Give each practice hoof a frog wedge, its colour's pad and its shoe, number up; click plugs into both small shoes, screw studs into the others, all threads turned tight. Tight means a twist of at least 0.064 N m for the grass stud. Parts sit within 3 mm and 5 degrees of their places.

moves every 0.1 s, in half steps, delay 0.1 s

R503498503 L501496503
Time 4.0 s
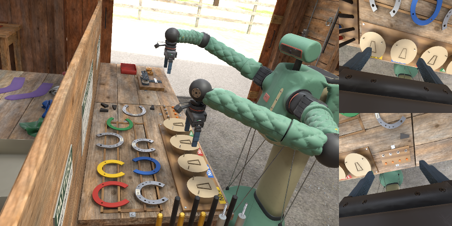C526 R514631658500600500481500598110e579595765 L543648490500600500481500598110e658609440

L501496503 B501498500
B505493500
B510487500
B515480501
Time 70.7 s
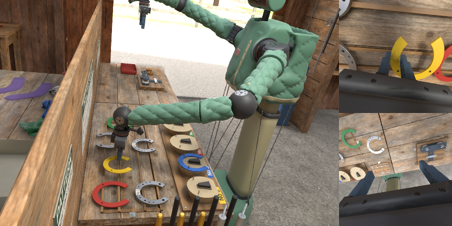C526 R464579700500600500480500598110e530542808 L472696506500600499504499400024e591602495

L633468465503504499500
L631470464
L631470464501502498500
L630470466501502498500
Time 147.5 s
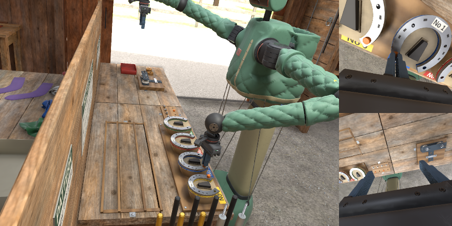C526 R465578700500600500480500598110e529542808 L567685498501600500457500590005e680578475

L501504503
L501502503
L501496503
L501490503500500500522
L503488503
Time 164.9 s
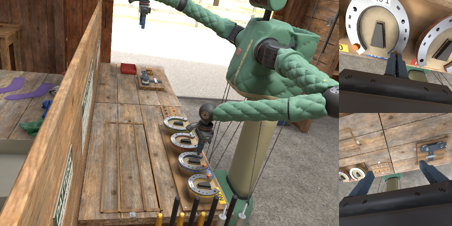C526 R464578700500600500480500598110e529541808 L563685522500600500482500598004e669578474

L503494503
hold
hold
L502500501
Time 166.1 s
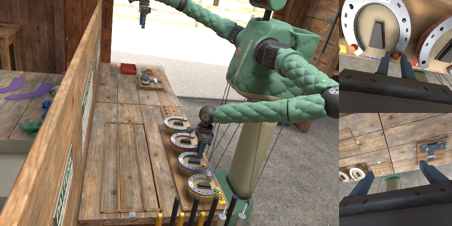C526 R465578700500600500480500598110e530541808 L563687522500600500482500598026e668579474

L502498501500500500500
hold
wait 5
L501494503
hold
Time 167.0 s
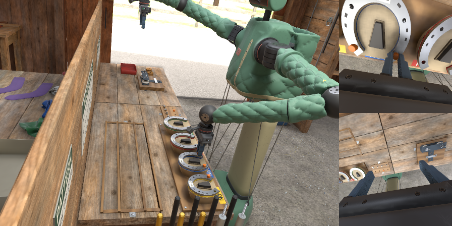C526 R465578700500600500480500598110e529541808 L563687522500600500482500598013e668579474

L501492503
hold
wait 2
L501498503
L501500503500500500513
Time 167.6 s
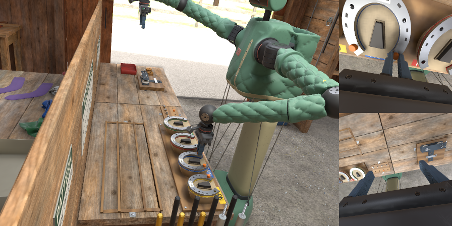C526 R465578700500600500480500598110e530541808 L563687522500600500482500598013e668579474

hold
hold
L502498501
L501494503
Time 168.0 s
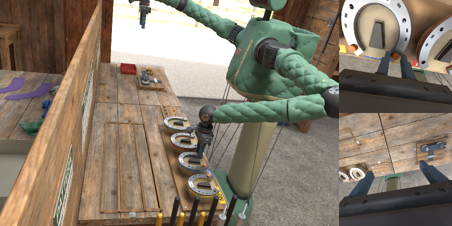C526 R465578700500600500480500598110e530541808 L563687522500600500482500598026e668579474

L500472511
L498450525500498500505
Re493502491 L491456565500492500500e456492497
L484476605500488500500e411494497
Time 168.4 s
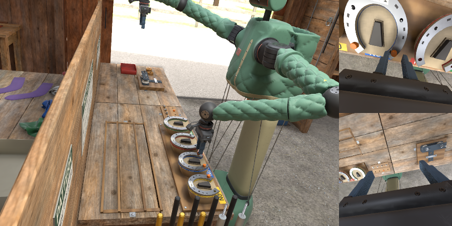C526 R465578700500600500480500598110e530541808 L563683524500600501481499598031e669578474

L475488632498488499500
L474496640498486499500
L476504635500486500500
L479502632502486501500e360514521
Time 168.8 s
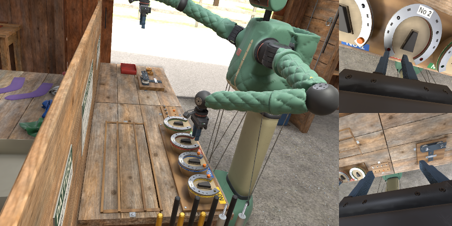C526 R464578700500600500480500598110e530541808 L558680548500600500472501596031e649578474

L480500636502486501500e351512528
L479500634500486500500e347516538
L478502636500486500500e345522548
L477502637502486501500e346528561
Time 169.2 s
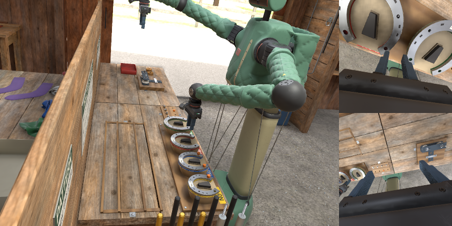C526 R465578700500600500480500598110e530541808 L553681575500600500463500593031e620581479

L476502635502486501500e355530567
L477500633500486500500e359534577
L479504632500486500500e364536586
L479506634501486503500e370534594
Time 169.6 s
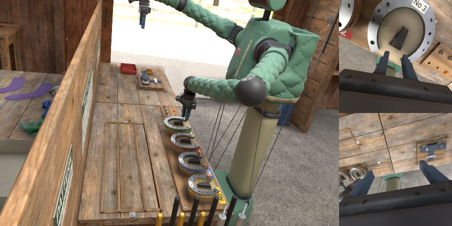C526 R464578700500600500480500598110e530541808 L548682604501600500453501588031e590587492

L479512632502486501500
L478516629500488500500
L479526627500488500500
L480532626502488501500
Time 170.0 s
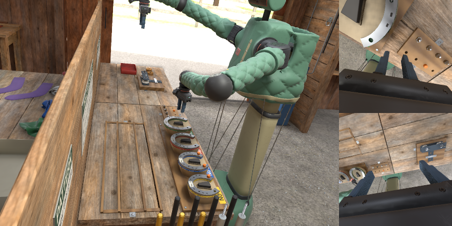C526 R465578701500600500480500598110e530541808 L543685632501600499445501583031e564595513

L480534619502486501500e426550608
L482532614501488503500
L487530587501492503500
L493528555502494501500
